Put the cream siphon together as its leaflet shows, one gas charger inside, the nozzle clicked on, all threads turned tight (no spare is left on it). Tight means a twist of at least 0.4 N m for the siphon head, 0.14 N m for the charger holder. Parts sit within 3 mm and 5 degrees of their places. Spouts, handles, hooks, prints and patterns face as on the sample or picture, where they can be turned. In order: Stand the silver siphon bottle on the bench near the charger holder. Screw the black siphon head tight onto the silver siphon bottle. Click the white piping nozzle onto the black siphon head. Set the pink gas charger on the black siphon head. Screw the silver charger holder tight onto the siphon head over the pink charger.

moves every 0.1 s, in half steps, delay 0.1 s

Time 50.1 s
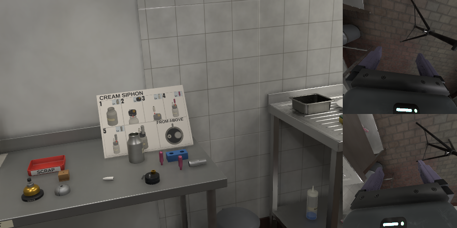C518 R712621525500600500523500403094e780571577 L677622462500600500523500403094e755586421

hold
B501498501
B505495504
B510489507
B515483511
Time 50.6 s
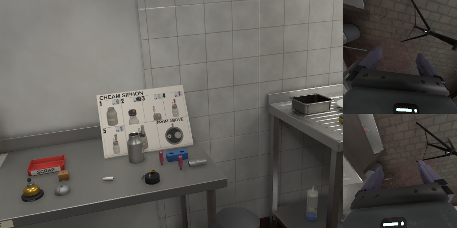C518 R710621525500600500524500403094e778571578 L676622463500600500524500403094e755586422

B519478515
B524474518
B528469521
B532465524
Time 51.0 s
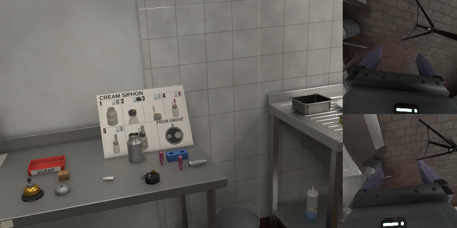C518 R696621530500600500529500404094e763571585 L665622466500600500529500404094e747586428

B535461527
B538458529
B541455531
B543453533
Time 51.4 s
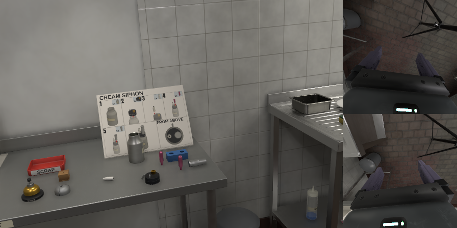C518 R671621537500600500537500407094e735571596 L646622470500600500537500407094e732586439

B545451534
B546450535
B547449535
B548449535
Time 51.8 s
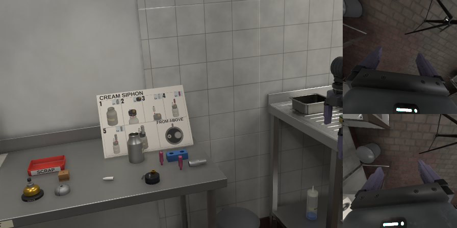C518 R640621542500600500547500412094e698571608 L622622472500600500547500412094e711586450

B547449535
B546450535
B544452534
B543454532
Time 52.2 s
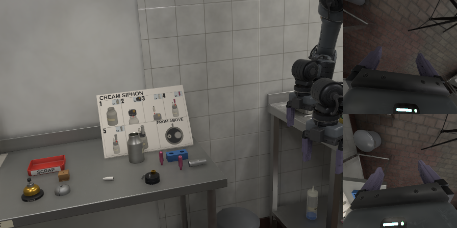C518 R607621543500600500556500417094e657571615 L597622473500600500556500417094e688586460

B540456530
B537459529
B534463526
B531466523
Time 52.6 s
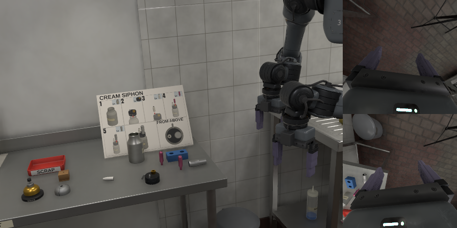C518 R579621541500600500563500423094e622571618 L576622470500600500564500423094e667586467

B527470520
B522475517
B518480514
B514487511
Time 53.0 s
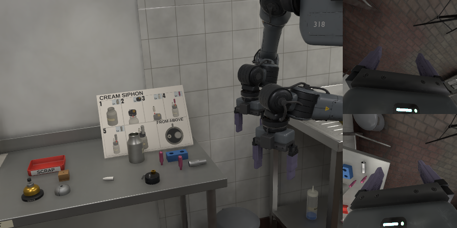C518 R562621539500600500568500427094e598571618 L563622468500600500568500427094e652586470

B509494507
hold
hold
hold
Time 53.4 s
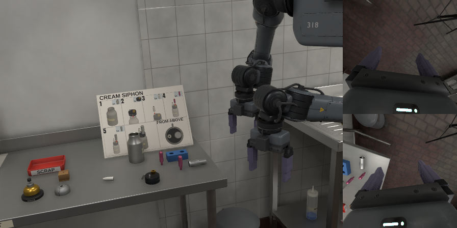C518 R558621537500600500569500428094e590571616 L560622466500600500569500428094e648586470

hold
hold
hold
hold
